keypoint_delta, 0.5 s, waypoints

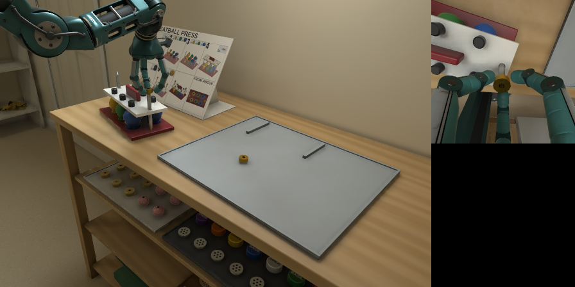R -188 314 934, 1 100 -1, 41 -1 -91, 27, tips 0 -22 152, 19 11 153, -19 11 153. Base. Camera 468, 2 47 88, 100 -3 0

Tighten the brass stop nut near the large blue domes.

R500499499479500470515502534t500501500i495497500m504498499 B500500499
